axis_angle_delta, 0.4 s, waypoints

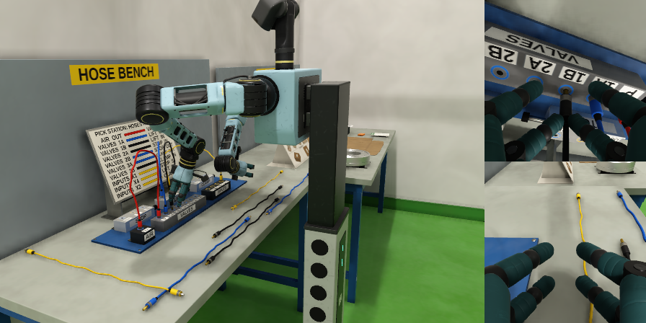R 323 -257 103, 2 -92 -39, -100 -2 0, 20, tips 19 -18 131, 19 18 131, -19 18 131, -19 -18 131. L 423 136 92, 31 11 -94, -35 94 0, 40, tips 19 29 131, 19 -28 131, -19 -9 131, -19 10 132. Base. Camera -376 1221 574, 42 -87 -25, -90 -43 -2

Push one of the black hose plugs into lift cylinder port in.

right position: 0.0 0.0 0.0; rotation: 0.78 -0.45 -0.44 0.3; thumb: 0.0 0.0 0.0; index: 0.0 0.0 0.0; middle: 0.0 0.0 0.0; ring: 0.0 -0.2 0.0
left position: -0.1 0.0 -1.4; rotation: -0.13 0.57 -0.81 0.7; gripper: 4.0; index: 0.0 0.0 0.0; middle: 0.0 1.6 -0.8; ring: 0.0 -1.7 -0.8
base: 0.0 0.0 0.0
